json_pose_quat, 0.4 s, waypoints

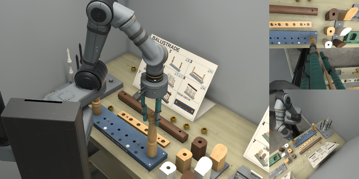R 152 -332 1108, -1 1 -100, 7 -100 -1, 46. Base. Camera -885 -385 2083, 78 9 -63, 11 -99 -1
{"arm": {"position": [0.152, -0.332, 1.108], "rotation": [0.004, -0.999, -0.033, 0.007], "gripper": 0.046}, "base": [0.000, 0.000, 0.000]}

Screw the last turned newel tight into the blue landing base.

{"arm": {"position": [0.152, -0.332, 1.107], "rotation": [0.002, -0.910, -0.414, 0.004], "gripper": 0.028}}
